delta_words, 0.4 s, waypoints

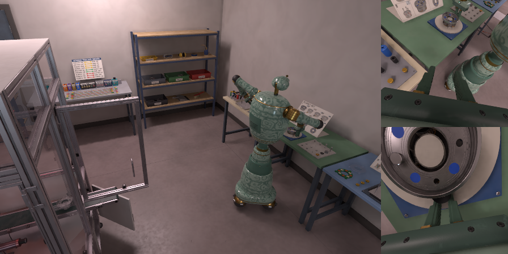R 1190 1317 2163, -1 100 2, 94 0 33, 16. L 765 1119 2535, 62 65 -45, -59 0 -81, 40. Base. Camera 2198, 0 49 87, 100 0 0

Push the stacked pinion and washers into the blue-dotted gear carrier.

R left 6 up 1 away 15 tipaway 6 tipleft 2 close 1 L right 0 B500500500
